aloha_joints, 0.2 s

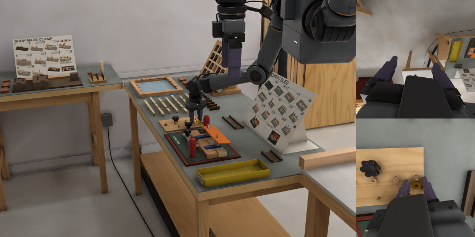R joints 8 19 31 59 2 -69 32, 377 -633 27, -1 -24 -97, -92 -38 11, 36. L joints 0 135 4 111 -74 43 119, 371 466 593, 0 0 -100, 0 -100 0, 94. Torso joints 742. Base. Camera 540 1539 883, -3 -93 -36, -100 4 -2
[0.003, 2.355, 0.071, 1.937, -1.291, 0.746, 2.076, 1.00, 0.141, 0.325, 0.538, 1.029, 0.038, -1.197, 0.552, 0.39, 0.742, 0.000, 0.000, 0.000]

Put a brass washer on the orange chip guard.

[0.003, 2.355, 0.071, 1.937, -1.291, 0.746, 2.076, 1.00, 0.140, 0.325, 0.540, 1.028, 0.036, -1.196, 0.551, 0.00, 0.742, 0.000, 0.000, 0.000]
